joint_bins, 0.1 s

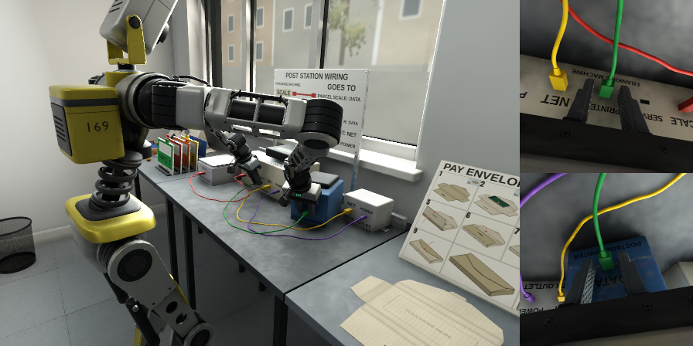R joints 85 56 -119 105 -130 38 -125, 483 -245 817, 45 14 -88, -29 96 0, 33. L joints 86 19 -121 82 -124 46 -101, 561 84 816, 48 -6 -87, 12 99 0, 33. Torso joints 429. Base. Camera -262 -821 1248, 65 70 -31, 74 -68 2

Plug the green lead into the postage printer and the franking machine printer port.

129 129 128 129 129 129 127 76 129 129 128 130 128 129 129 76 128 128 128 128
